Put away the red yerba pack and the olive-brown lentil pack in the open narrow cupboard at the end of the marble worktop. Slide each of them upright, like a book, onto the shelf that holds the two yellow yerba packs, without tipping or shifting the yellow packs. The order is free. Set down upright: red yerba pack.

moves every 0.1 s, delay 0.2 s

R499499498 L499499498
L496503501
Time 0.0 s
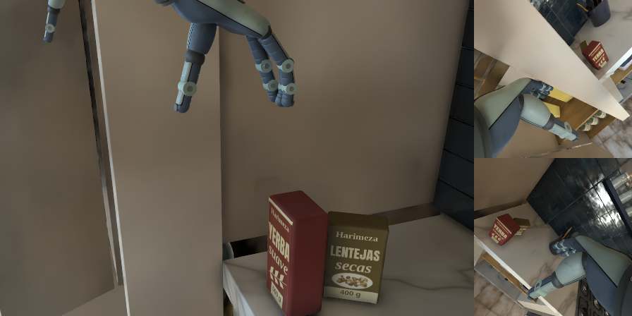C522 R498530362500600500594500535081t513490603i518589604m503590605r489590602e429497302 L435526445499600500406499466080t513510603i518411604m503411605r489410602e386491383

L493510506499499500500e497499503
L487522509497499501500e498500504
R499500499 L482532508496499502500
L479540503494499502500
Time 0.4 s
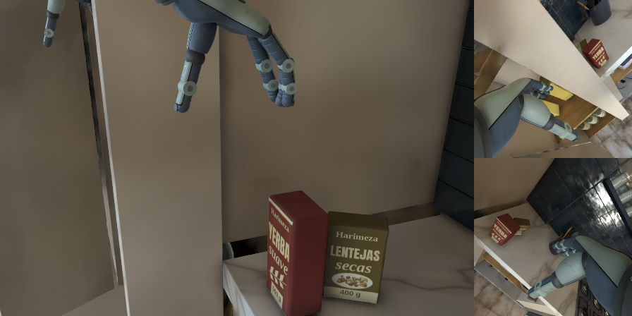C522 R498530362500600500594500535081t513490603i518589604m503590605r489590602e429497303 L432531447499600498406498466080t513510603i518411604m503411605r489410602e385491384

L478544495492500502500
L479545484491501503500
L483543475490502503500
L490539467490503502500
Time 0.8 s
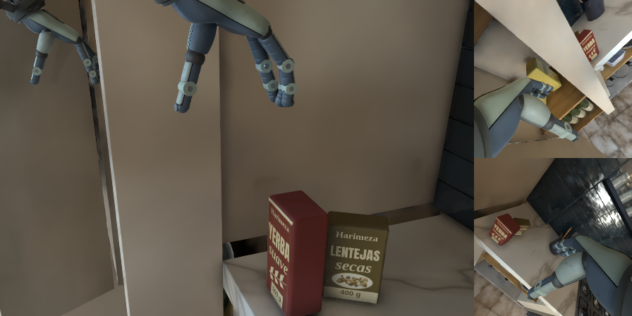C522 R498530362500600499594500535081t513490603i518589604m503590605r489590602e429497303 L423550446496599486406491466080t513510603i518411604m503411605r489410602e388492385

L497538462489505501500e504501496
L504535459488505501500e504501497
L509532458488505501500
L514529458490505501500
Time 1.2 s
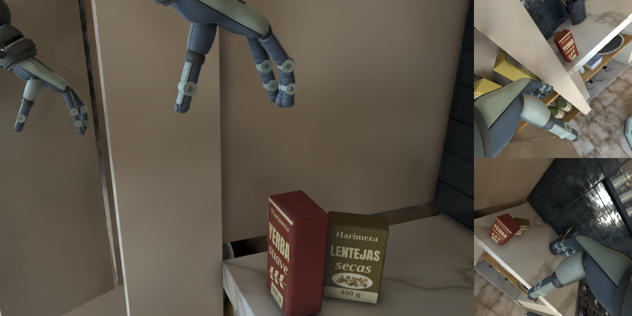C522 R498530362500600500594500535081t513490603i518589604m503590605r489590602e429497303 L422566430492595470405484474080t513510603i518411604m503411605r489410602e390492383

L519526457490505500500e511505496
L524523457492505499500e509504494
L529518460495503499500e513506490
L537514465497502498500e513506489
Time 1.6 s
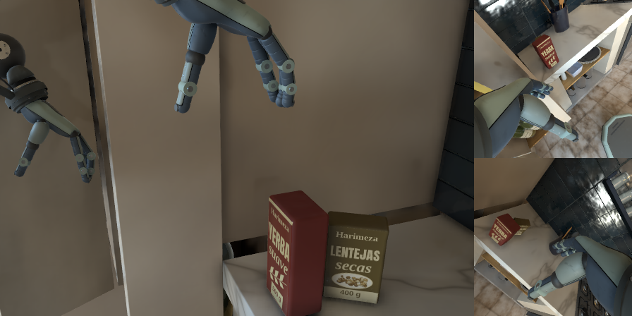C522 R499530362500600500594500535081t513490603i518589604m503590605r489590602e429497303 L430578412490590458403481483080t513510603i518411604m503411605r489410602e395494381

L543510472500500497500e512507490
L548505479502498497500e513508487
L551501483504497496500e508505490
L552497488506496496500e502501497
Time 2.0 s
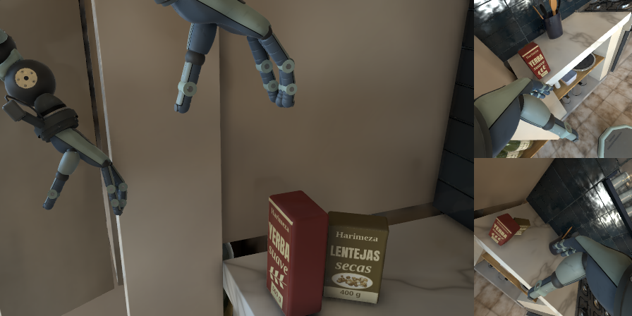C522 R498530362500600500594500535081t513490603i518589604m503590605r489590602e429497303 L448583400492590457403483484080t513510603i518411604m503411605r489410602e401497375

L552493493507496495500e499499503
L551491499507495495500e502501511
L552490504507495496500e507504515
L552490509506495496500
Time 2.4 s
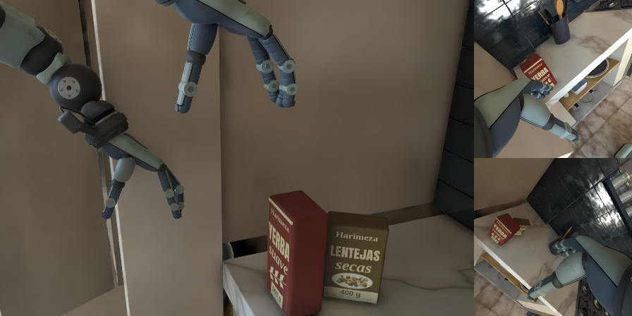C522 R498530362500600500594500535081t513490603i518589604m503590605r489590602e429497303 L471582397499594465403490478080t513510603i518411604m503411605r489410602e401498376

L551490513505495496500
L550492516505496496500
L549493517504497496500
L548494518502497496500
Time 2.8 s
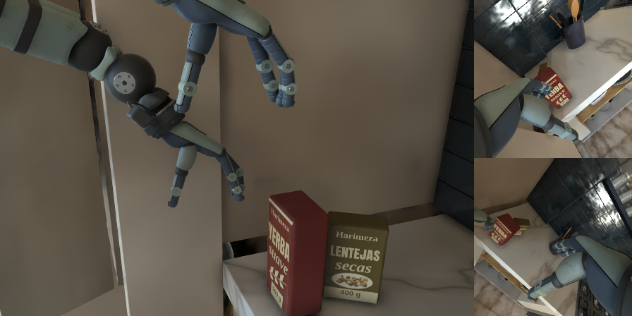C522 R499530362500600500594500535081t513490603i518589604m503590605r489590602e429497303 L494578402506596472404497471080t513510603i518411604m503411605r489410602e410503382

L548496519500497497500
L544501517498498498500
L538506514497498499500
L528508512498499499500
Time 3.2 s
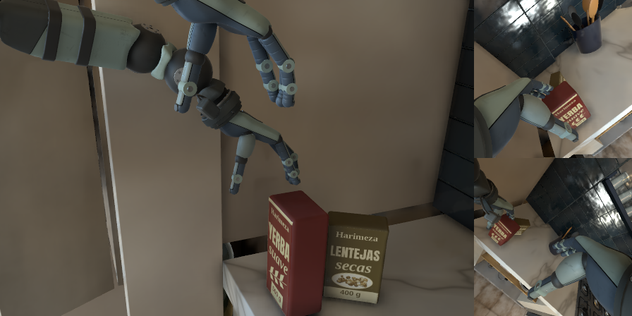C522 R498530362500600500594500535081t513490603i518589604m503590605r489590602e429497302 L513577409509596473405500468080t513510603i518411604m503411605r489410602e418512390

L516507508498499499500
L507504504
L501501500499500499500
hold
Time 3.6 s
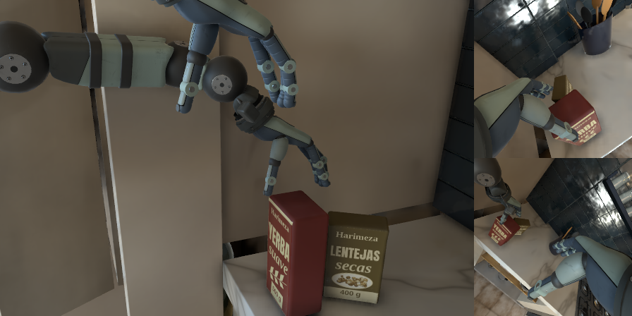C522 R499530362500600500594500535081t513490603i518589604m503590605r489590602e429497302 L524581415510595470406499466080t513510603i518411604m503411605r489410602e426528400

hold
L499499499
R499500499
L498500499
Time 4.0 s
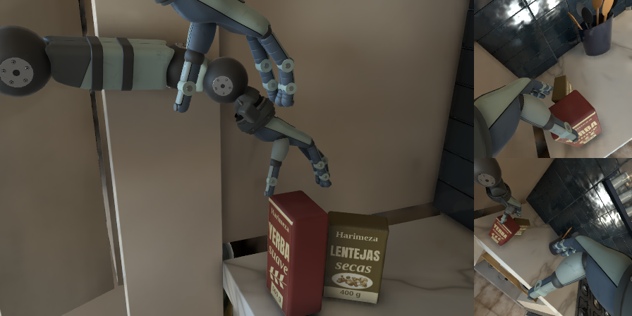C522 R498530362500600500594500535081t513490603i518589604m503590605r489590602e429497302 L524581414511594469406500466080t513510603i518411604m503411605r489410602e426528401

L498506497
L498513496501500500500
L498519497
L498521498
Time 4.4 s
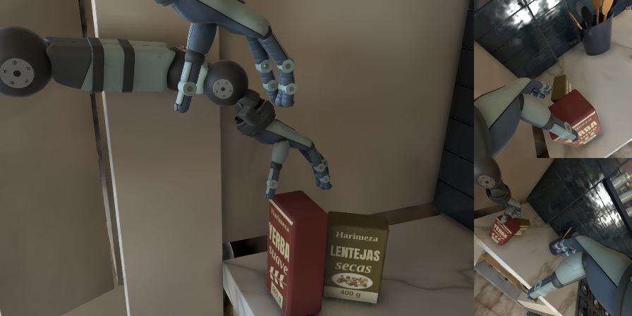C522 R498530362500600500594500535081t513490603i518589604m503590605r489590602e429497302 L524583414511594469406500466080t513510603i518411604m503411605r489410602e426528401

L498518499
L498513499
hold
L498501499
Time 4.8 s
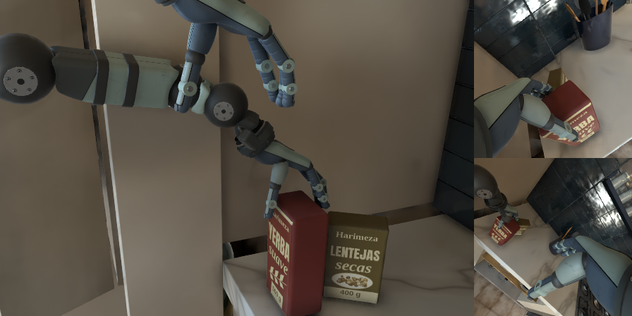C522 R498530362500600500594500535081t513490603i518589604m503590605r489590602e429497302 L524592414511595470406500466080t513510603i518411604m503411605r489410602e428531400

hold
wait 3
L498499498
L497498497
hold
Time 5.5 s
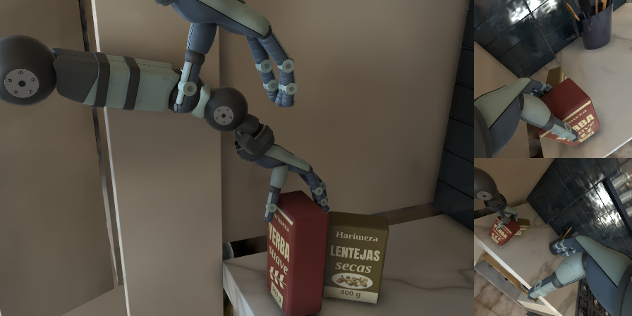C522 R498530362500600500594500535081t513490603i518589604m503590605r489590602e429497302 L524592414511595470406500466080t513510603i518411604m503411605r489410602e428531400

hold
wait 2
Lt500497501i500503501m500504500r500504500
Lt500496501i500505501m500505500r500505500
Lt500495501m500505500r500505500
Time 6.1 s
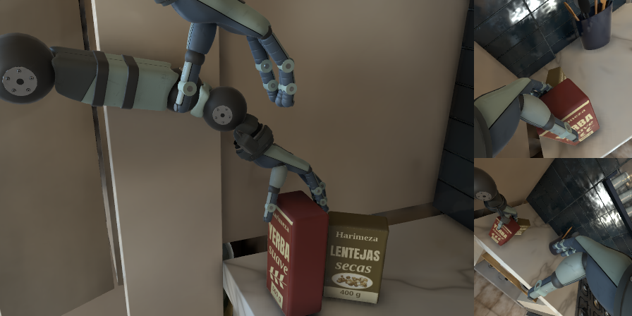C522 R498530362500600500594500535081t513490603i518589604m503590605r489590602e429497302 L524592413511595470406500466080t513510603i518411604m503411605r489411602e428530399

Lt500495500i500505500m500505500r500505500
Lt500494500i500505500m500505500r500505500
Lt500495500i500505500m500505500r500505500
Lt500494500i500505500m500505500r500505500
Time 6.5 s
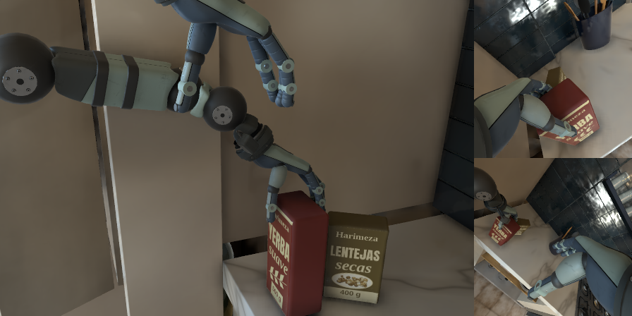C522 R498530362500600500594500535081t513490603i518589604m503590605r489590602e429497302 L524592413511595470406500466074t513504604i518418605m503417605r490417602e428530399

Lt500495500i500505500m500505500r500505500
Lt500495500i500499500m500505500r500505500
Lt500499500i500499500m500501500r500505500
Lt500487500i500508500m500503500r500502500
Lt501474498i500515500m500507500r500503500
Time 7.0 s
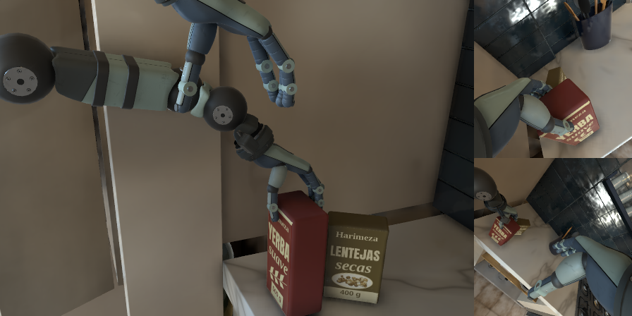C522 R498530362500600500594500535081t513490603i518589604m503590605r489590602e429497302 L524592413511595470406500466063t513498604i518422605m503423605r490423602e428530399

Lt501466495i500519499m500510499r500505500
hold
Lt501468494i499520499m500512499r500506500
Lt501468494
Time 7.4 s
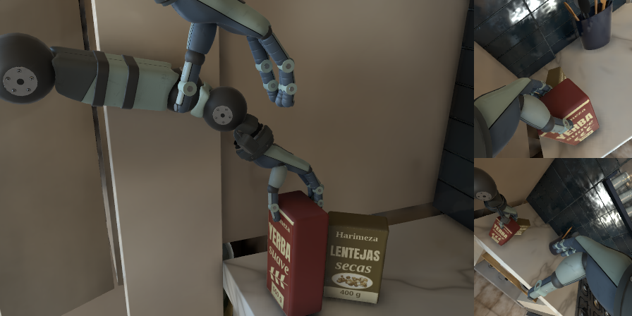C522 R498530362500600500594500535081t513490603i518589604m503590605r489590602e429497302 L524592413511595470406500466058t513494605i518424605m503424605r489424602e428530399

hold
Lr501506500
hold
L498493499
L498485499
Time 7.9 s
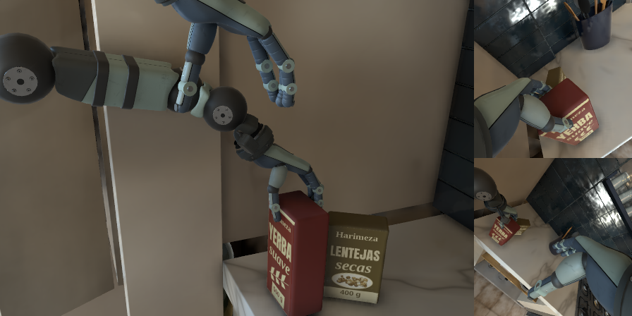C522 R498530362500600500594500535081t513490603i518589604m503590605r489590602e429497302 L524592413511595470406500466057t514494605i517424605m503424605r489424602e428530399

L495480499500496499500
L487483498500490499500t499468494m501511499
L479486497500485499500
L475489497500483500500
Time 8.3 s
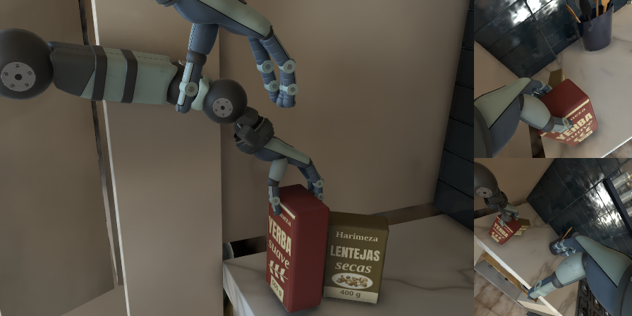C522 R499530362500600499594500535081t513490603i518589604m503590605r489590602e428497302 L523588414512595470407500462057t514494605i517424605m503424605r489424602e425524396

L473492498500481500500
L472494499500481500500
L471495499501481500500e485481477
L470495499501481500500e483482484
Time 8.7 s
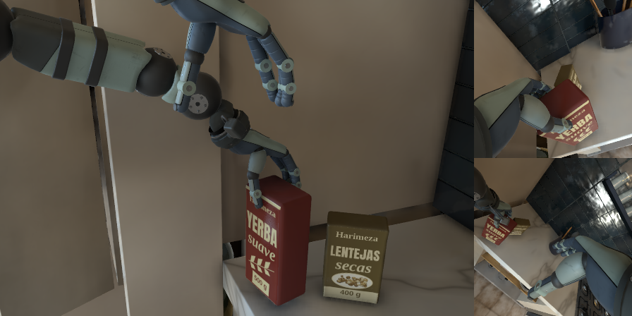C522 R498530362500600500594500535081t513490603i518589604m503590605r489590602e429497302 L513584413520594474420500439057t512495605i517425605m503424605r489424602e419512384

L468495498500481500500e482483491
L467495497500481500500e482484494
L467495497500481500500e483486496
L466496497500482500500e484487499
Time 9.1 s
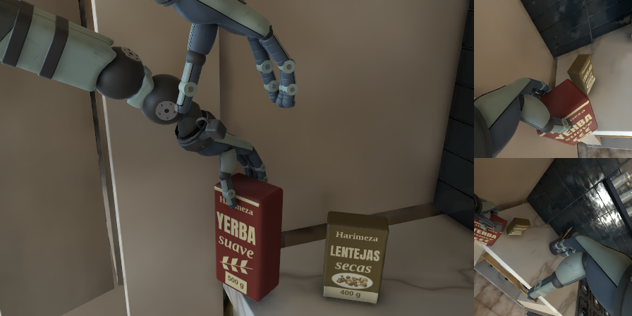C522 R498530362500600500594500535081t513490603i518589604m503590605r489590602e429497302 L500583413526595481441500419057t512495605i517425605m503424605r490424602e410504378

L465496497500482500500e484489501
L465496496500481500500e486491502
L466496495500481500500e489493502
L466497495500481500500e491494500
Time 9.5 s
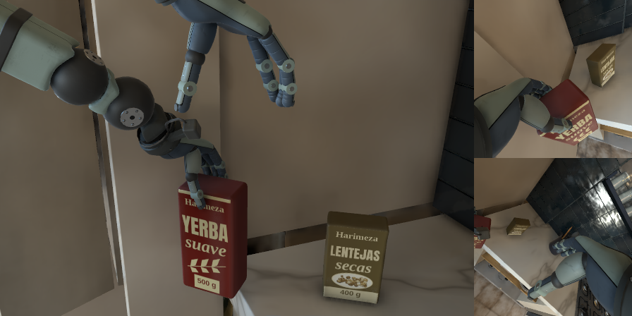C522 R498530362500600500594500535081t513490603i518589604m503590605r489590602e429497302 L486582412531594489465501406057t512495605i517425605m503424605r490424602e402498378

L467498494500481500500t502467494i500519499e493496500
L467498493500481500500e494497499
L467498492500481501500e495498501
L468497492500481500500e496499499
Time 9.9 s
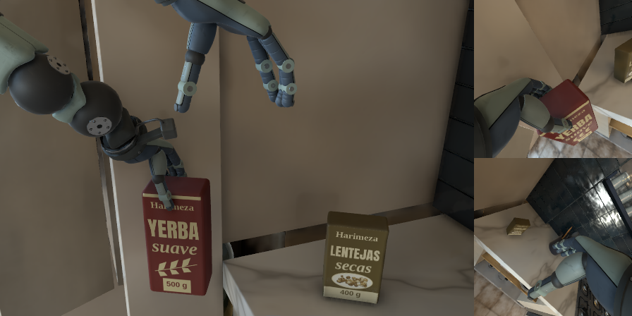C522 R498530362500600500594500535081t513490603i518589604m503590605r489590602e429497302 L472582410533594498493501400057t512495605i517425605m503424605r490424602e398496378

L469498492500481500500e497499499
L468498493500481500500e499499502
L468498493500481500500e499499502
L468498494500481500500e500500505
